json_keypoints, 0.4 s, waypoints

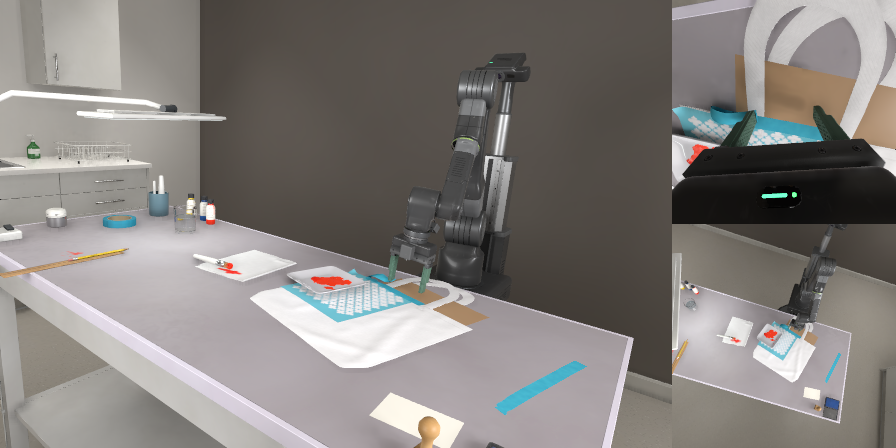R 400 -19 28, 0 -9 -100, 1 100 -9, 83. Camera 1458 490 450, -79 -57 -23, -59 80 7
{"arm": {"points": [399.8, -7.9, 147.1, 399.4, -70.0, 32.1, 400.3, 32.7, 22.9]}}

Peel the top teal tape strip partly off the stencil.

{"arm": {"points": [400.2, -3.0, 146.7, 399.9, -75.6, 32.6, 400.8, 48.8, 21.8]}}
